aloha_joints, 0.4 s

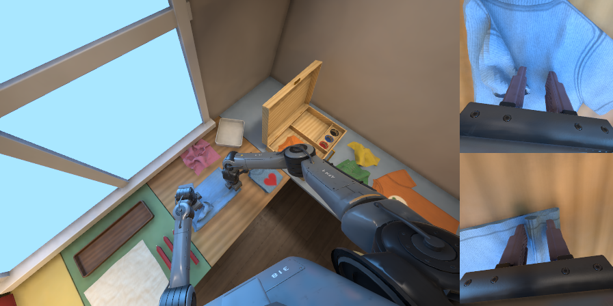R joints 47 18 -94 66 -63 -26 24, 367 -124 26, -13 -5 -99, -93 -33 14, 32. L joints -2 -4 -15 78 -3 -83 -52, 361 109 28, -13 -4 -99, 93 33 -13, 32. Torso joints 622. Base. Head -25 67. Camera 213 -24 952, 36 -17 -92, -42 -91 0
[-0.037, -0.062, -0.258, 1.363, -0.060, -1.454, -0.911, 0.34, 0.827, 0.320, -1.647, 1.154, -1.103, -0.447, 0.424, 0.34, 0.622, 0.000, 0.000, 0.000, -0.429, 1.162]

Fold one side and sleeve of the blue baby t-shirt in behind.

[-0.040, -0.062, -0.256, 1.381, -0.062, -1.471, -0.911, 0.37, 0.840, 0.332, -1.635, 1.188, -1.132, -0.452, 0.447, 0.34, 0.622, 0.000, 0.000, 0.000, -0.429, 1.162]
